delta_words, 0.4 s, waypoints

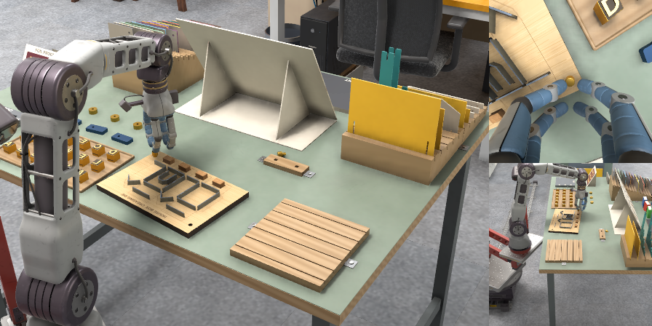R -231 870 1511, 0 100 -1, -41 1 91, 13, tips 18 -12 147, 18 18 147, -18 11 147, -18 -11 147. Base. Camera 1758, -1 53 85, 100 3 0

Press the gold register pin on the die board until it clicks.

R close 13t500508500i500492500m500493500r500508500 B500500500
